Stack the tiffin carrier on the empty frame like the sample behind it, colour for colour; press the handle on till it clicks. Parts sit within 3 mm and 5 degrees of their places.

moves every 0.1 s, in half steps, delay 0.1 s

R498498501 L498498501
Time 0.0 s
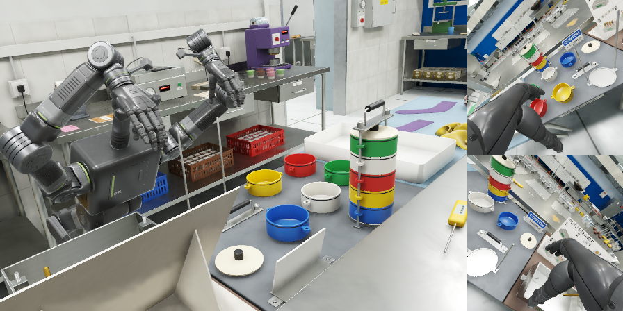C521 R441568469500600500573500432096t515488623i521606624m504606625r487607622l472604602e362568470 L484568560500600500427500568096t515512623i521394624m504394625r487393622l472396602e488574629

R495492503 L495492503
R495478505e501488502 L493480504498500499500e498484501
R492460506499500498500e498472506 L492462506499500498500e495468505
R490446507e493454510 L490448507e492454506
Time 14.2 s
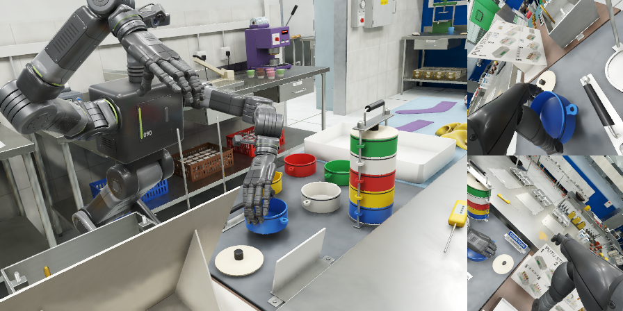C521 R464538432500600500579500439096t515464606i521630607m504630608r487630605l469624585e382537451 L507615465518598489553500585096t516514622i521394623m504393625r487397621l472398604e513576567

L486380513500484500500e506430502
L476380518500474500500e508432508
L471384523500466500500e506430510
L468400526500462500500e503434511
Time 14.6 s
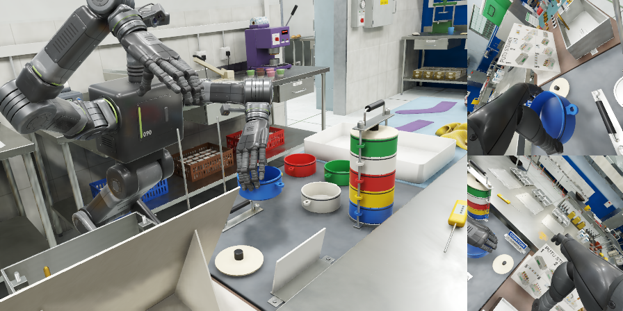C521 R464538432500600500579500439096t515464606i521630607m504630608r487630605l469624585e382537451 L503592468519598492539500592096t516514622i521393623m504393625r487397621l472398604e514562568

L466412526500460500500t497484503m501509501r501505501
L463426527500458500500
L463432527500458500500
L465442528500458500500
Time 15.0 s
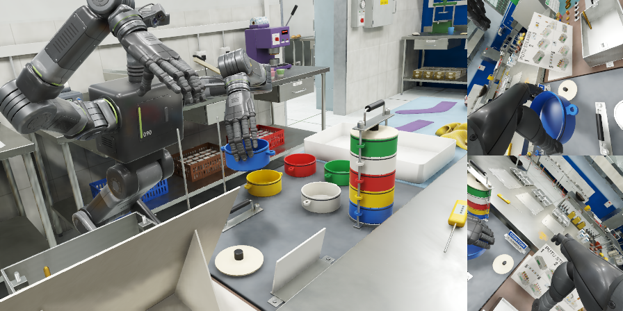C521 R464538432500600500579500439096t515464606i521630607m504630608r487630605l469624585e382537451 L496577473521598497512500599096t515514621i521394623m504393625r488397621l472398604e514550570

L466446526500460500500
L464450525500460500500
L464454525499458502500
L465456528499458502500e470448489
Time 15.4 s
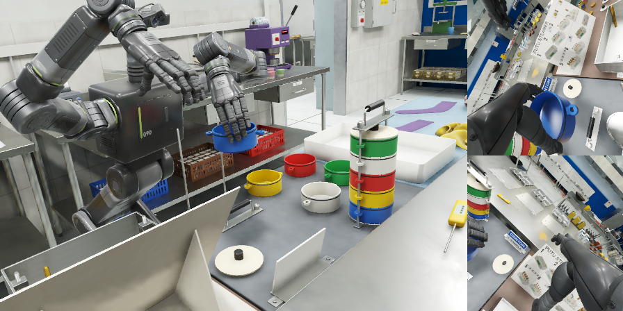C521 R464538432500600500579500439096t515464606i521630607m504630608r487630605l469624585e382537451 L490567478521598503483500599096t515514621i521394623m504393625r488397621l472398604e510541569

L465458528500458500500
L465458528500460500500
L466460526500460500500
L468458526500460500500e455444492
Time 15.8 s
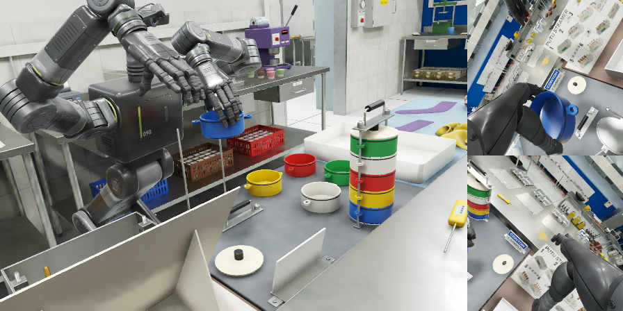C521 R464538432500600500579500439096t515464606i521630607m504630608r487630605l469624585e382537451 L483559483519598509456501590096t515514621i521394623m504393625r488397621l472398604e503532567

L466460526500458500500t498484503i499508502r500506501e444428499
L465458528500458500500e436422505
L465458528500458500500e430426505
L465458528500460500500e426432506
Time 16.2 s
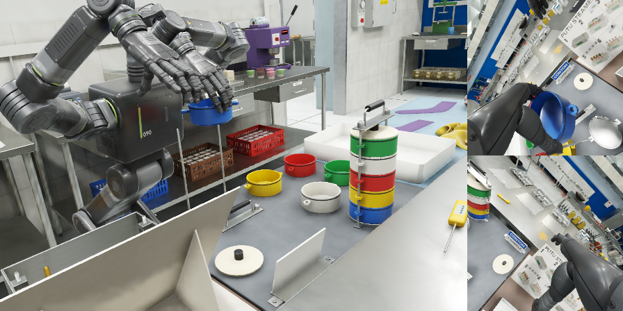C521 R464538432500600500579500439096t515464606i521630607m504630608r487630605l469624585e382537451 L477553487516598513435501576096t515514621i521394623m504393625r487397621l472398604e495521567

L468462526500460500500e431446502
L468474526500460500500e444468493
L470492525500464500500e458486486
L480520519500474500500
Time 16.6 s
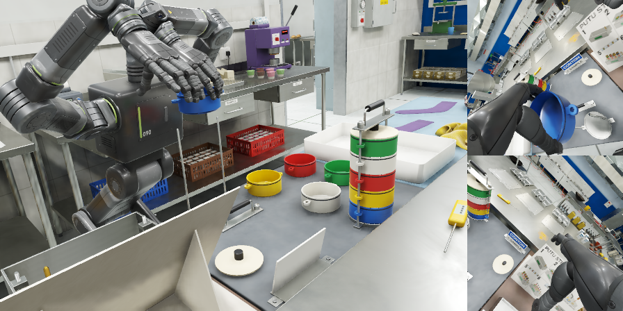C521 R464538432500600500579500439096t515464606i521630607m504630608r487630605l469624585e382537451 L469547492511598517415501552096t515514621i521394623m504393625r487397621l472398604e481509567

L490536512500486500500
L496532505
L499512504
L499498504500500500500
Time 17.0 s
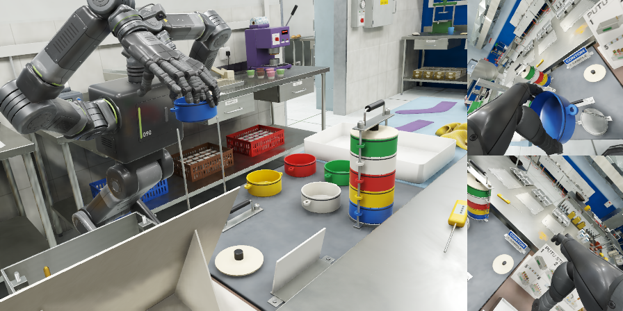C521 R464538432500600500579500439096t515464606i521630607m504630608r487630605l469624585e382537451 L468553493510598518412501547096t515514621i521394623m504393625r487397621l472398604e481511566

Lt498485503i499507502m501510502
hold
L499508502
L502528501499498502500
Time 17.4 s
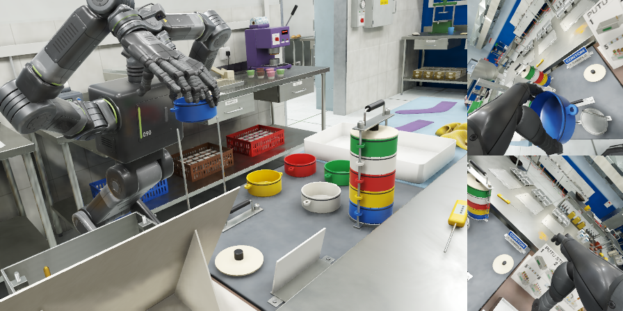C521 R464538432500600500579500439096t515464606i521630607m504630608r487630605l469624585e382537451 L468553493510598518412501547096t515514621i521394623m504393625r487397621l472398604e481511566

L504542501
L504546501499498502500
L501538502
L499530504
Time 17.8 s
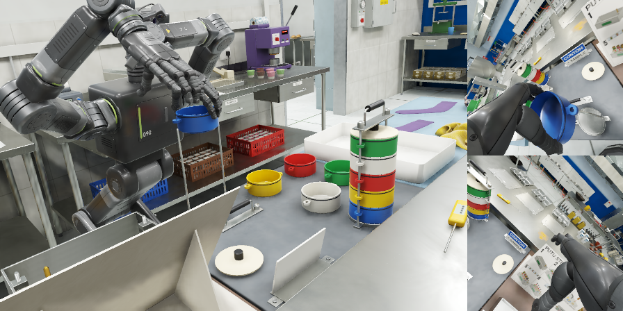C521 R464538432500600500579500439096t515464606i521630607m504630608r487630605l469624585e382537451 L468561493509598518411500546096t515514621i521394623m504393625r487397621l472398604e483513565

L499522504e501504496
L499518504
L499512504t497486503i499506502r501507502
L499506502
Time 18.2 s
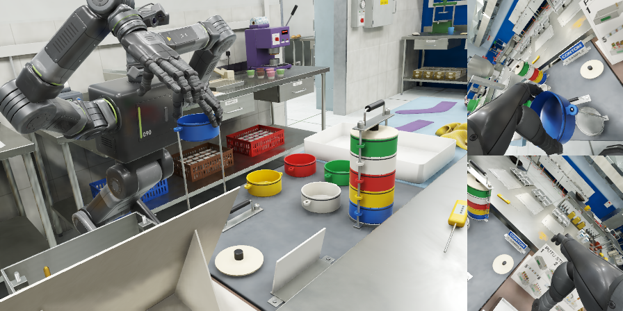C521 R464538432500600500579500439096t515464606i521630607m504630608r487630605l469624585e382537451 L468567493509598518411500546096t515514621i521394623m504393625r487397622l472398604e484515564

hold
Lm501509501r501505501
hold
L499502504
L499526504
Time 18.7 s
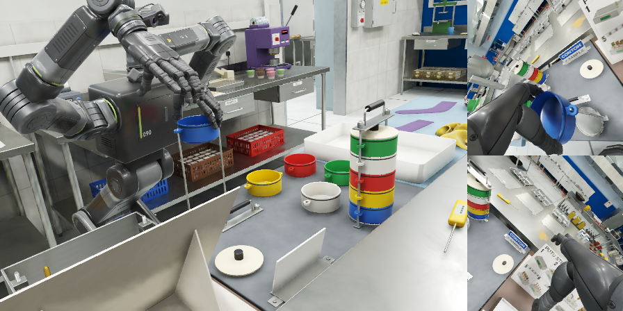C521 R464538432500600500579500439096t515464606i521630607m504630608r487630605l469624585e382537451 L468567493509598518411500546096t515515621i520394623m504394625r488397622l472398604e484515564

L501554504
L501574504e522542479
L501580502498500499500e526554474
L499584502e528568468
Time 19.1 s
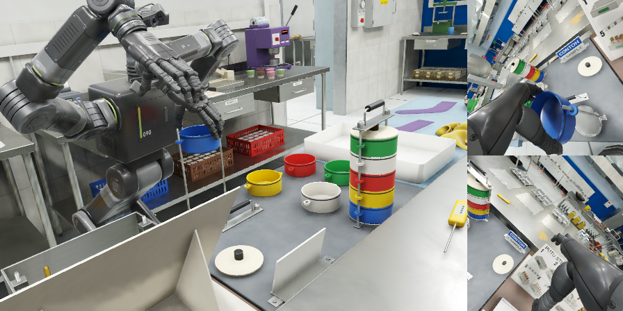C521 R464538432500600500579500439096t515464606i521630607m504630608r487630605l469624585e382537451 L468576493509598518411500546096t515515621i520394623m504394625r488397622l472398604e487519562

L499586502e527572470
L499586504e523578469
L499586504e520574474
L499586504e519584476
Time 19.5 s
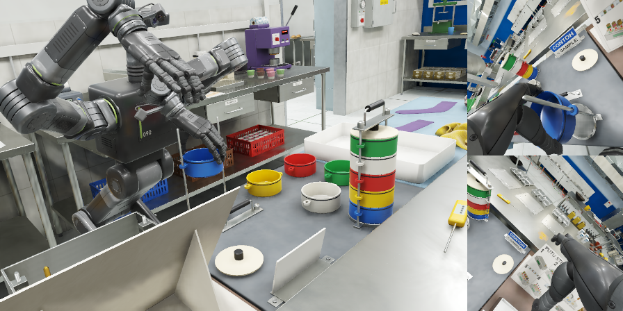C521 R464538432500600500579500439096t515464606i521630607m504630608r487630605l469624585e382537451 L468596493509598517411500546096t515515621i520394623m504394625r488397622l472398604e494537555

L499586502e519594478
L501584502t499486503i500506502r500505501e512590480
L501582502e508584486
L501568504499500498500e505576491
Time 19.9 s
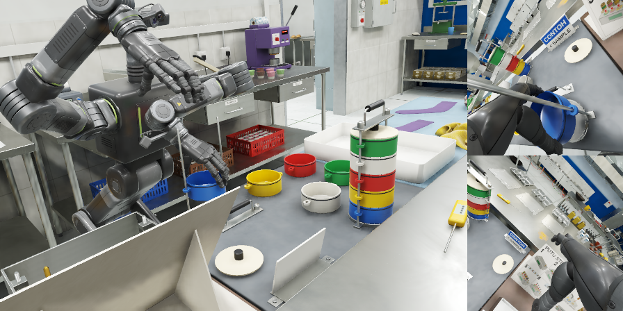C521 R464538432500600500579500439096t515464606i521630607m504630608r487630605l469624585e382537451 L469614493509598517411500546096t515515621i521394623m504394625r488397622l472398604e497554552

L499556504e504570495
L499538504e501554496
L499524502e501538498
L499510502
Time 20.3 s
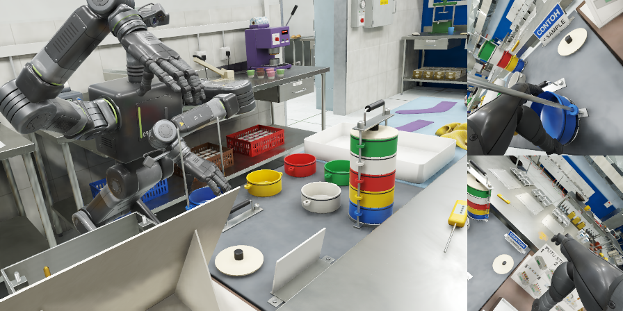C521 R464538432500600500579500439096t515464606i521630607m504630608r487630605l469624585e382537451 L468625493510598517411501546096t515515621i521393623m504394625r487397622l472398604e498566551

hold
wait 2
Lt499490502i499505501m500507501r500504501
L499496504t500497501i500502501m500502501r500501500
L501494504t500501500i500499500m500499500r500499500
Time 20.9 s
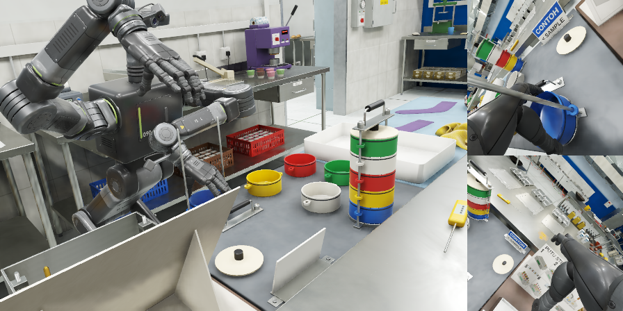C521 R464538432500600500579500439096t515464606i521630607m504630608r487630605l469624585e382537451 L468625493510598517411501546096t515514621i521394623m504393625r487397622l472398604e498566551

L501486502500500500500t500502499i500499499m500499499r500499500l500499499
L499456502t500501499i500499499m500498499r500498500l500498499
L499424502t500502498i500497498m500498498r500498500l500497498
L499396504t500505497i500494496m500493495r500493497l500494496e498432506
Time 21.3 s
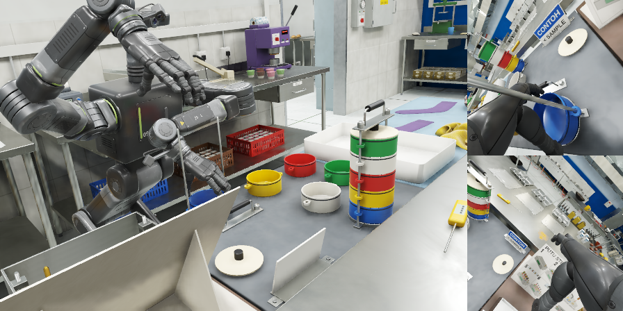C521 R464538432500600500579500439096t515464606i521630607m504630608r487630605l469624585e382537451 L468618493510598517411501546096t516517620i521391622m504391624r487394622l472397603e498563552

L501384504t500509495i500490494m500489492r500486492l500489492e489394509
L503376505500502500500t500507496m500491494e486370521
Re500500500 L506378508t498504497r500492495e485376531
L516380517499506502500t499501499e493388546
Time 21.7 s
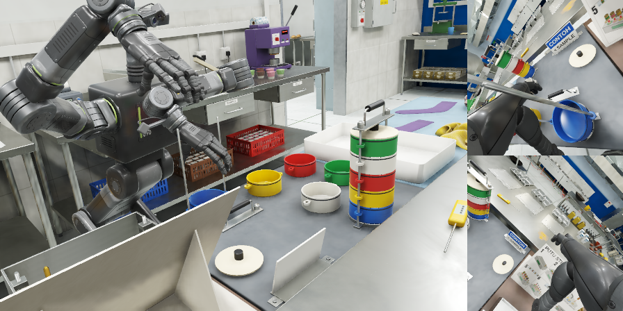C521 R464538432500600500579500439096t515464606i521630607m504630608r487630605l469624585e382537451 L469595494510598517412501547096t515526615i521381616m504380617r487381614l473389598e496540555

L528384526497510503500l500496497e506400562
L550402545495516505500e530418585
L568430561492520506500l499496496e561456602
L584468571492526508500l499496497e584494615
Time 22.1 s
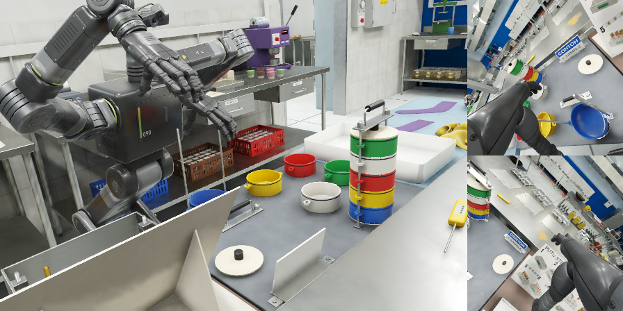C521 R464538432500600500579500439096t515464606i521630607m504630608r487630605l469624585e382537451 L478576501509599513416500555096t515526615i521381616m504380617r487380614l473386595e502524572

L589504575492528508500
L591530575492528508500
L587544574492528508500e582572624
L582558571492526506500e568584621
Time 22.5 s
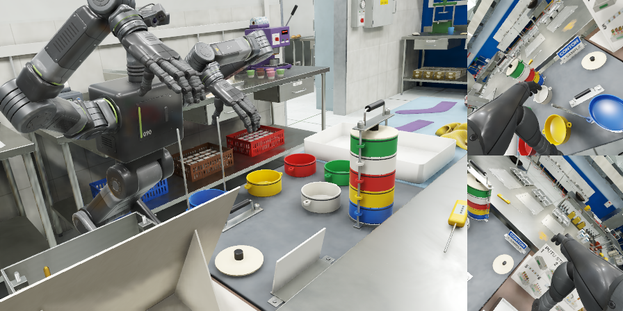C521 R464538432500600500579500439096t515464606i521630607m504630608r487630605l469624585e382537451 L493578513505600506427500569096t515526615i521381616m504380617r487380614l472384594e516529590

L573570564494524507500e551582614
L564584553494520507500
L552596544495516505500
L535606531497510503500
